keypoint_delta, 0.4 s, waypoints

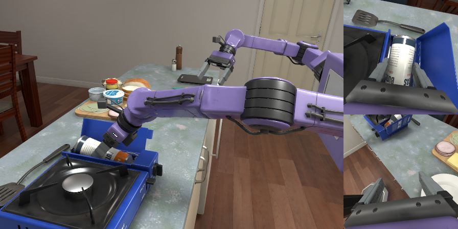R 173 313 1111, -49 72 -49, -73 -3 68, 94. L -186 437 732, -60 78 17, 27 0 96, 64. Camera 522, 2 39 92, 100 -5 0

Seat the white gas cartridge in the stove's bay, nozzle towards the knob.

R500500500 L480498507528522480534522499
